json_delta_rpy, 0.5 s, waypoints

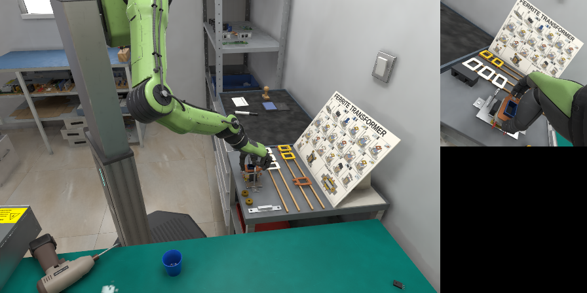R 288 -404 908, 5 4 -100, 88 -47 2, 60, tips 15 8 125, 24 82 126, 6 82 125, -10 38 62. Base. Camera -277 -995 1519, 48 69 -54, 82 -58 -1

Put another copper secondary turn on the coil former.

{"arm": {"position": {"x": 0.6, "y": 0.6, "z": -8.2}, "grip": 0.47, "thumb": {"thumb_x": 0.0, "thumb_y": 9.0, "thumb_z": 0.0}, "index": {"index_x": 0.0, "index_y": -4.0, "index_z": 0.0}, "middle": {"middle_x": 0.0, "middle_y": -5.0, "middle_z": -1.0}, "ring": {"ring_x": 0.0, "ring_y": -1.0, "ring_z": 1.0}}}
